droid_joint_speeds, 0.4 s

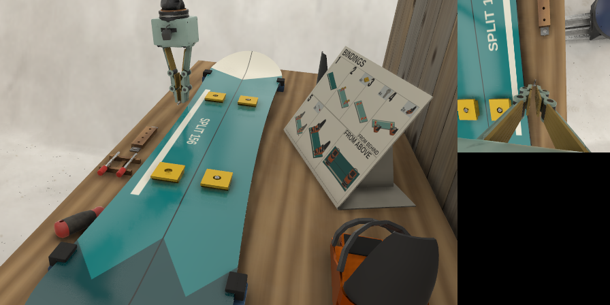R joints 58 45 88 -7 43 140, 488 -771 20, -2 -11 -99, 23 97 -11, 9. Torso joints 20. Base. Camera -772 -1078 483, 88 10 -46, 14 -99 7

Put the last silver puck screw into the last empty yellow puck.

[0.29, -0.25, 0.46, 0.68, -0.61, 0.11, 1.00, 0.000, 0.000, 0.000, 0.000]
